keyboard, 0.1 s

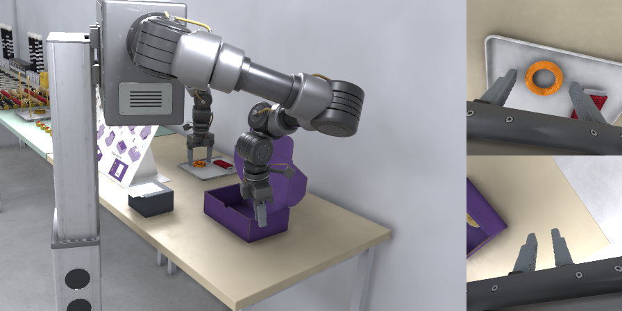R 109 574 1171, 16 98 9, 24 5 -97, 24. L -101 691 1932, 0 100 -1, 80 0 60, 82. Base. Camera 716, 2 32 95, 100 -6 0

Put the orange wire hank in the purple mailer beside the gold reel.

-
